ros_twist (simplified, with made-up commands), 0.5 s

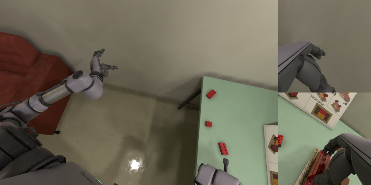R 298 -416 71, 0 1 -100, 14 -99 -1, 57, tips 15 10 124, 24 83 125, 5 82 125, -12 43 55, -28 41 51. L 463 400 247, 83 -5 -56, -23 -94 -25, 96, tips 15 12 123, 26 -106 124, 5 -106 125, -16 -106 122, -40 -102 103. Base. Camera 206 31 832, 30 20 -93, 56 -83 0

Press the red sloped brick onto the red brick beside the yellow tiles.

right_twist: {linear: {x: -0.007, y: 0.006, z: -0.031}, angular: {x: 0.00, y: 0.00, z: 0.00}}
right_gripper: {position: 0.042}
right_thumb: {thumb_x: 0.000, thumb_y: 0.000, thumb_z: 0.000}
right_index: {index_x: 0.000, index_y: 0.000, index_z: 0.000}
right_middle: {middle_x: 0.000, middle_y: 0.000, middle_z: 0.000}
right_ring: {ring_x: 0.000, ring_y: 0.000, ring_z: 0.000}
right_little: {little_x: 0.000, little_y: 0.000, little_z: 0.000}
left_twist: {linear: {x: 0.000, y: 0.000, z: 0.000}, angular: {x: 0.00, y: 0.00, z: 0.00}}
left_gripper: {position: 0.096}
left_thumb: {thumb_x: 0.000, thumb_y: 0.000, thumb_z: 0.000}
left_index: {index_x: 0.000, index_y: 0.000, index_z: 0.000}
left_middle: {middle_x: 0.000, middle_y: 0.000, middle_z: 0.000}
left_ring: {ring_x: 0.000, ring_y: 0.000, ring_z: 0.000}
left_little: {little_x: 0.000, little_y: 0.000, little_z: 0.000}
cmd_vel: {linear: {x: 0.000, y: 0.000}, angular: {z: 0.000}}
